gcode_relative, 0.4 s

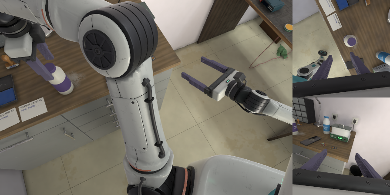R 507 196 119, 47 81 -35, 86 -50 0, 104. L 257 646 257, 0 1 -100, 87 49 0, 66. Camera 50 269 765, 38 10 -92, 32 -95 3

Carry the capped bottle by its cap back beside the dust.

T2 G91 G1 X-0.5 Y-1.8 Z1.7
